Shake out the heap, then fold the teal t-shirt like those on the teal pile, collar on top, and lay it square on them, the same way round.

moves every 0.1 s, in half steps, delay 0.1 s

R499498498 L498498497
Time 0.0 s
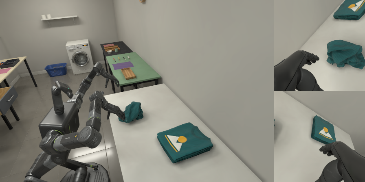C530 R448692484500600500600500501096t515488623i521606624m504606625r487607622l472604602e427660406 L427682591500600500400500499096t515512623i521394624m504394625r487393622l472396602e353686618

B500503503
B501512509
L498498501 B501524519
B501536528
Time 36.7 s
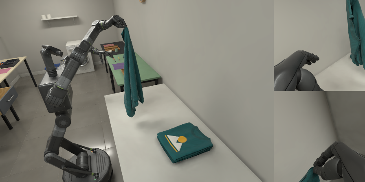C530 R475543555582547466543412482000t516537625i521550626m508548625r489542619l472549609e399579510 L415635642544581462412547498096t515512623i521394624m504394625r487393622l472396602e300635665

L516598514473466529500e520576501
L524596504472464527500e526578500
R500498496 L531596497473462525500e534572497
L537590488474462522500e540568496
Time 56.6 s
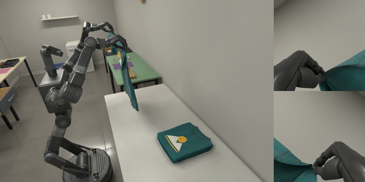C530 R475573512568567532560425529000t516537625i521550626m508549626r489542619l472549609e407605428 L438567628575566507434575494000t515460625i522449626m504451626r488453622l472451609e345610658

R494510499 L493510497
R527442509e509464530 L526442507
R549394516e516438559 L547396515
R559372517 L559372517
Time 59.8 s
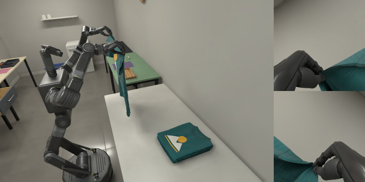C530 R473575512567567532560426529000t516537625i521550626m508549626r489542619l472549609e406605427 L437568628574567507434575493000t515460625i522449626m504451626r488453622l472451609e344611659

hold
hold
hold
R497498499
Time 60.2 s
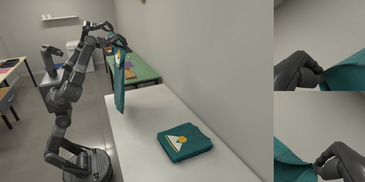C530 R476568512567567532561426529000t516537625i521550626m508549626r489542619l472549609e407602430 L439562628574567506433574494000t515460625i522449626m504451626r488453622l472451609e347607656

L500498500
hold
L500498500
L498498501
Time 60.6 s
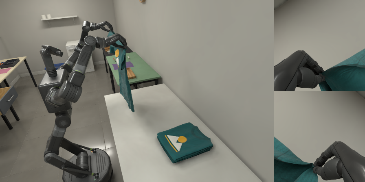C530 R476568512567567532561426529000t516537625i521550626m508549626r489542619l472549609e407602431 L439562628574567506433574494000t515460625i522449626m504451626r488453622l472451609e347607656

R497498499 L498498501
hold
hold
hold
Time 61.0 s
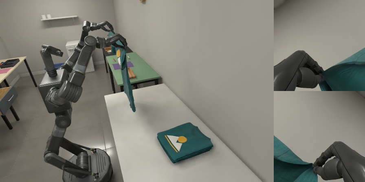C530 R476568513567567532561426529000t516537625i521550626m508549626r489542619l472549609e407602431 L440562629574567506433574494000t515460625i522449626m504451626r488453622l472451609e347608656

hold
hold
hold
hold
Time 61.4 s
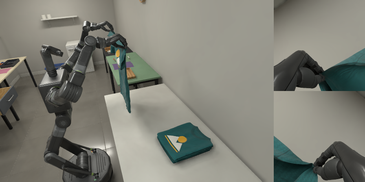C530 R476568513567567532561426529000t516537625i521550626m508549626r489542619l472549609e407602431 L440562629574567506433574494000t515459625i522449626m504451626r488453622l472451609e347608656

hold
hold
hold
hold
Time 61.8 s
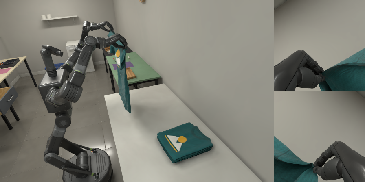C530 R476568513567567532561426529000t516537625i521550626m508549626r489542619l472549609e407602431 L440562629574567506433574494000t515459625i522449626m504451626r488453622l472451609e347607656

hold
hold
hold
hold
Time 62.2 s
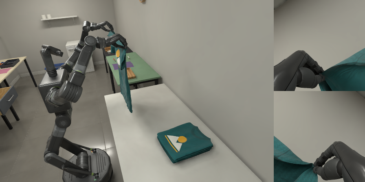C530 R476568513567567532561426529000t516537625i521550626m508549626r489542619l472549609e407602431 L440562629574567506433574494000t515459625i522449626m504451626r488453622l472451609e347607656

hold
hold
hold
hold
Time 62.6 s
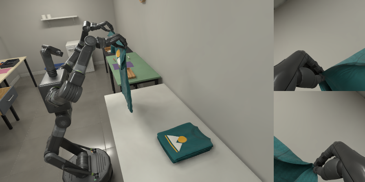C530 R476568513567567532561426529000t516537625i521550626m508549626r489542619l472549609e407602431 L440562629574567506433574494000t515459625i522449626m504451626r488453622l472451609e347607656

hold
hold
hold
hold
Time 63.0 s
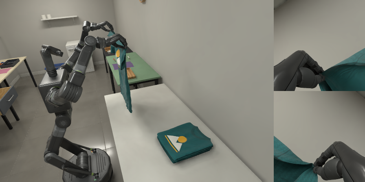C530 R476568513567567532561426529000t516537625i521550626m508549626r489542619l472549609e407602431 L440562629574567506433574494000t515459625i522449626m504451626r488453622l472451609e347607656

hold
hold
hold
hold
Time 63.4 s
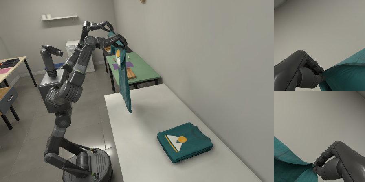C530 R476568513567567532561426529000t516537625i521550626m508549626r489542619l472549609e407602431 L440562629574567506433574494000t515459625i522449626m504451626r488453622l472451609e347607656

hold
hold
hold
hold
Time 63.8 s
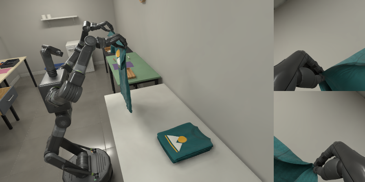C530 R476568513567567532561426529000t516537625i521550626m508549626r489542619l472549609e407602431 L440562629574567506433574494000t515459625i522449626m504451626r488453622l472451609e347607656

hold
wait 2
B505501500
B514503500
B525505500
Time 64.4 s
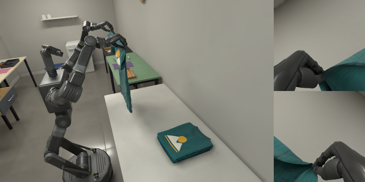C530 R476568513567567532561426529000t516537625i521550626m508549626r489542619l472549609e408602431 L440562629574567507433574494000t515459625i522449626m504451626r488453622l472451609e348608656

B535507500
B544509500
B550510500
B555511500
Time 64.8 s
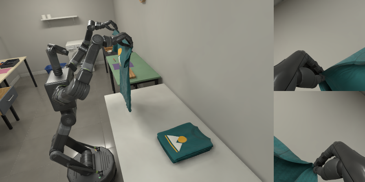C530 R488568519567567532561426529000t516537625i521550626m508549626r489542619l472549609e420602438 L451562635574567507434574494000t515459625i522449626m504451626r488453622l472451609e360608663

B558511500
B558512500
B555511499
B552511499
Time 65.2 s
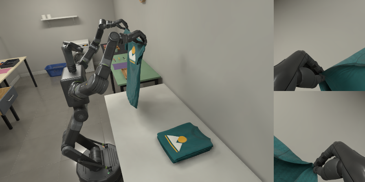C530 R511568531567567532561426529000t516537625i521550626m508549626r489542619l472549609e442602449 L474562647574567506433574494000t515459625i522449626m504451626r488453622l472451609e382607674

B547509500
B540508500
B530506500
B520504500
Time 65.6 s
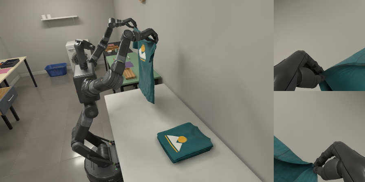C530 R529569542567567532561426529000t516537625i521550626m508549626r489542619l472549609e460602459 L493563658574567506433574493000t515459625i522449626m504451626r488453622l472451609e400607684

B509502500
hold
hold
hold
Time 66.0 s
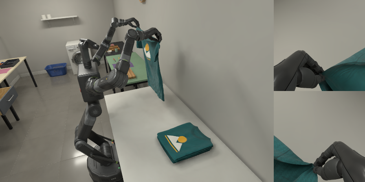C530 R533568544567567532561426529000t516537625i521550626m508549626r489542619l472549609e464602461 L497562660574567506433574494000t515459625i522449626m504451626r488453622l472451609e404607687

hold
hold
hold
hold
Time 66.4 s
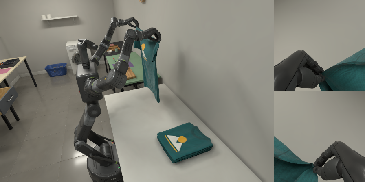C530 R533568543567567532561426529000t516537625i521550626m508549626r489542619l472549609e464602461 L497562659574567506433574494000t515459625i522449626m504451626r488453622l472451609e405608687

hold
hold
R496496498 L496496498
hold
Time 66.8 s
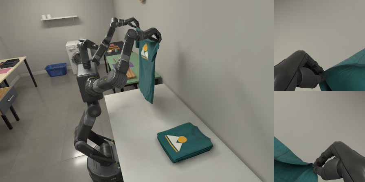C530 R533568543567567532561426529000t516537625i521550626m508549626r489542619l472549609e465602462 L497562659574567506433574494000t515459625i522449626m504451626r488453622l472451609e405607687

hold
hold
hold
hold
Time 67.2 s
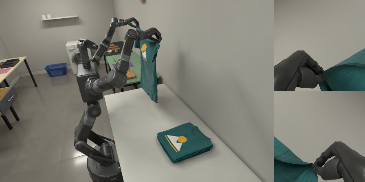C530 R533568543567567532561426529000t516537625i521550626m508549626r489542619l472549609e465602462 L497562659574567506433574494000t515459625i522449626m504451626r488453622l472451609e405607687

L494498499
hold
hold
hold
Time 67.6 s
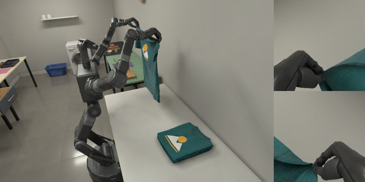C530 R533568543567567532561426529000t516537625i521550626m508549626r489542619l472549609e465602462 L497562659574567506433574494000t515459625i522449626m504451626r488453622l472451609e405608687

hold
hold
hold
hold
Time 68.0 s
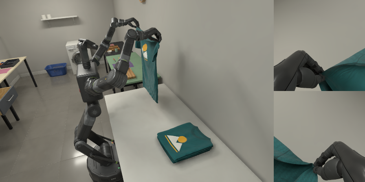C530 R533568543567567532561426529000t516537625i521550626m508549626r489542619l472549609e465602462 L497562659574567506433574494000t515459625i522449626m504451626r488453622l472451609e405608687

hold
hold
hold
hold
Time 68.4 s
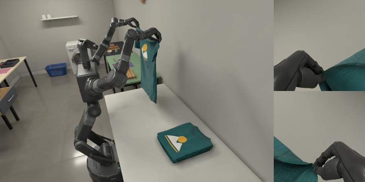C530 R533568543567567532561426529000t516537625i521550626m508549626r489542619l472549609e465602462 L497562659574567506433574494000t515459625i522449626m504451626r488453622l472451609e405608687

hold
hold
hold
hold
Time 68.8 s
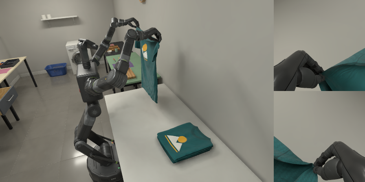C530 R533568543567567532561426529000t516537625i521550626m508549626r489542619l472549609e465602462 L497562659574567506433574494000t515459625i522449626m504451626r488453622l472451609e405608687

hold
hold
hold
hold
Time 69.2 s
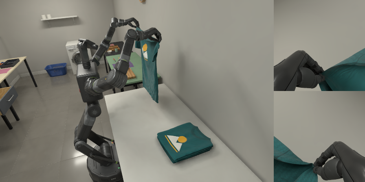C530 R533568543567567532561426529000t516537625i521550626m508549626r489542619l472549609e465602462 L497562659574567506433574494000t515459625i522449626m504451626r488453622l472451609e405608687

hold
hold
hold
hold
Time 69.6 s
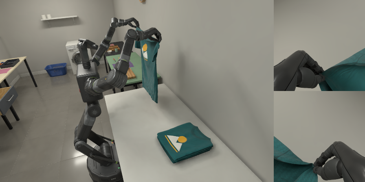C530 R533568543567567532561426529000t516537625i521550626m508549626r489542619l472549609e465602462 L497562659574567506433574494000t515459625i522449626m504451626r488453622l472451609e405608687

hold
hold
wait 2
R515504505 L515502505
R535508511501500497500 L535508511501500497500
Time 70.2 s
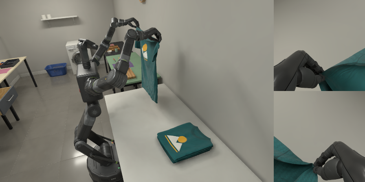C530 R533568543567567532561426529000t516537625i521550626m508549626r489542619l472549609e465602462 L497562659574567506433574494000t515459625i522449626m504451626r488453622l472451609e405608687

R561518518503500493500 L561516518501500494500
R579522523505500492500 L579522523502500492500
R588528526505500492500 L588526526501500490500
R588528526505500492500 L588528526501500490500
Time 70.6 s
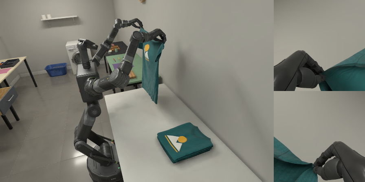C530 R544571547569565533558424528000t516537625i521550626m508549626r489542619l472549609e469604465 L508565663576565507436576494000t515459625i522449626m504451626r488453622l472451609e410610686

R584530524503500491500 L583530525501498490500e537518488
R579530523503500491500 L577528524502498489500e536514486
R576528522503502491500 L574526523e534514483
R574528523 L574526523501498494500
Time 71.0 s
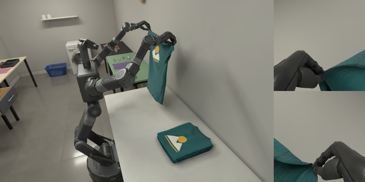C530 R562578552572560534554420526000t516537625i521550626m508549626r489542619l472549609e475607472 L526571668580560508441580494000t515459625i522449626m504451626r488453622l472451609e417614683

R576526525504502495500 L574526523501498494500
R577528524502502496500 L576528525501498494500
R574528523501504494500 L574528523501498494500
R571530521501504494500 L572530523501496494500
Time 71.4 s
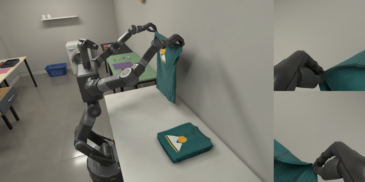C530 R579583557574557535552418524000t516537625i521550625m508548626r489542619l472549609e481610482 L542577673582557509443582494000t515459625i522449626m504451626r488453622l472451609e426616678

R562538519503504493500 L565538520500496493500
R553548516 L551546517500496493500
R522552508 L520552506501498497500
R491552497499502503500 L489550498499500503500
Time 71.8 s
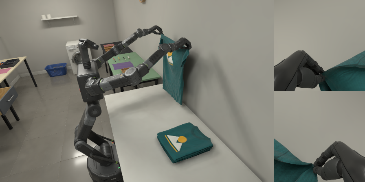C530 R592592562577555534550416522000t516537625i521550625m508548626r489542619l472549609e486614493 L556585677583554511446584493000t515459625i522449626m504451626r488453622l472451609e435619671

R465546487499502506500 L465548489500500507500e469530537
R454542484497500507500 L455544486498500508500e463522538
R450544485495498510500 L449546483498500511500e466524536
R450546485494498513500 L449546483499502513500e462526534
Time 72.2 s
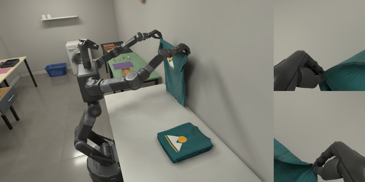C530 R589602560575557532552418522000t516537625i521550625m508548626r489542619l472549609e486620486 L552596676581557511443582493000t515459625i522449626m504451626r488453622l472451609e430625678

R447546484494498513500 L446544482499502513500e459520533
R444544484494498513500 L446542482499502513500
R440540481493498512500 L442538480497502514500
R440536481495500510500 L440538481497502514500
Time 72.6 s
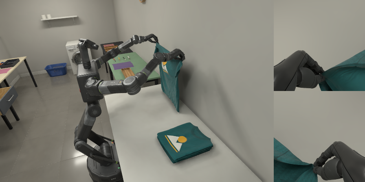C530 R578612557570564531559423526000t516537625i521550626m508549626r489542619l472549609e483623476 L542605673577564510437577492000t515459625i522449626m504451626r488453622l472451609e422630685

R442536480495500510500 L441536483499502513500
R444538484496498512500 L444538484499502513500
R444542484494498513500 L443540482500500514500
R443544482494498513500e477502465 L443544482500500514500
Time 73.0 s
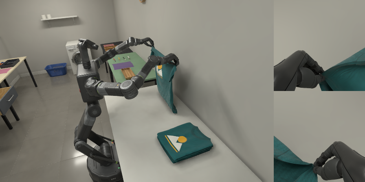C530 R567620553565570529564429529000t516537625i521550626m508549626r489542619l472549609e479625468 L530614670571570508430571492000t515459625i522449626m504451626r488453622l472451609e413633690

R443544482494498513500 L442544480499502513500
R442544480494500513500 L442546480497502514500
R440546481493500512500 L442546480499502513500
R440548481493498512500 L443546482500502514500
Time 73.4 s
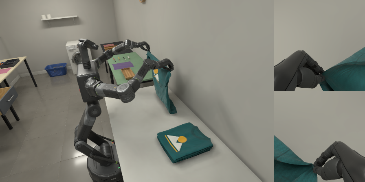C530 R556629550558577527570436532000t516538625i521550626m508549626r489542619l472549609e474626461 L519623666564576507424565492000t515459625i522449626m504451626r488453622l472451609e405635694

R443548482496498512500 L443548482500502514500
R444548484496498512500 L443548482497500514500e462504510
R444548484493500512500 L443548482499500513500e460502509
R446544482493500512500 L446544482499500513500e460500509
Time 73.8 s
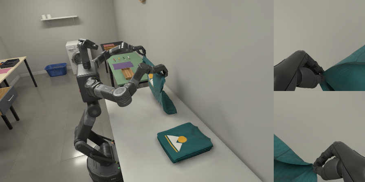C530 R544640547552582525574443535000t516538625i521550626m508549626r489542619l472549609e469629454 L508634662557582506419557492000t515459625i522449626m504451626r488453622l472451609e397637696

R443548482494500513500 L444548484499502513500
R446546482496498512500 L446546482499502513500
R454538484497498509500 L454538484499502510500
R466528488497500507500 L466528488498500508500
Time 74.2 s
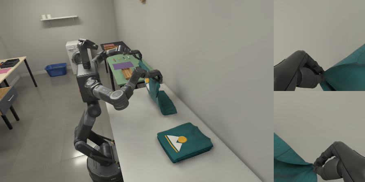C530 R533650543545587521578450537000t516538625i521550626m508549626r489542619l472549609e465632450 L497644659550586505414551492000t515459625i522449626m504451626r488453622l472451609e389638698

R482514495498500504500 L482514495499500506500
R494504499
hold
hold
